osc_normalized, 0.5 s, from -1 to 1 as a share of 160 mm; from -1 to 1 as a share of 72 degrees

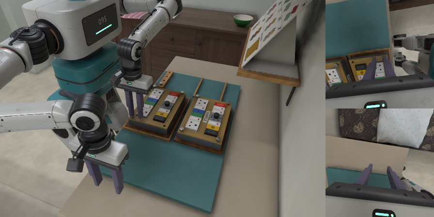R 409 -427 100, 0 0 -100, -100 -3 0, 56. L 332 -129 91, 0 0 -100, -100 -3 0, 26. Base. Camera 683 -689 658, -30 71 -64, 92 39 0

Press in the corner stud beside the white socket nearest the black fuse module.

[0.000, 0.000, 0.000, 0.000, 0.000, 0.000, 0.13, -0.003, -0.002, -0.114, 0.000, 0.000, 0.000, 0.59, 0.000, 0.000, 0.000]
